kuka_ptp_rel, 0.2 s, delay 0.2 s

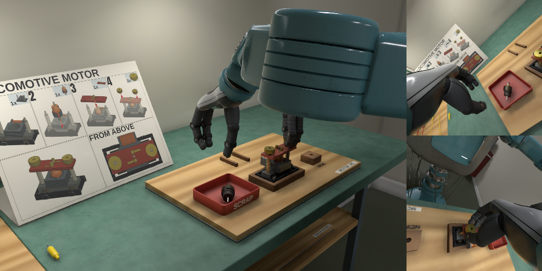R joints 89 11 -81 55 116 -90 -89, 507 -30 113, 0 0 -100, -68 74 0, 19, tips 15 30 124, 24 64 125, 7 64 125. L joints 115 56 -109 113 66 -58 58, 536 233 170, 0 0 -100, -99 15 0, 42, tips 15 -18 124, 24 -75 125, 7 -75 125. Torso joints 295. Base. Camera 114 822 472, 57 -74 -36, -79 -61 1

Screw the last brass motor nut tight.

R: PTP_REL {A1 1.59, A2 6.81, A3 -4.01, A4 13.23, A5 -7.76, A6 14.65, A7 26.11}
R: GRIP(2.8)
R: SET_thumb({thumb_x 0.8, thumb_y 4.2, thumb_z -1.5})
R: SET_index({index_x -0.1, index_y -2.2, index_z 0.0})
R: SET_middle({middle_x 0.2, middle_y -1.1, middle_z -0.2})
L: PTP_REL {A1 -0.03, A2 0.03, A3 -0.01, A4 -0.10, A5 0.06, A6 0.08, A7 -0.12}
L: GRIP(42.2)
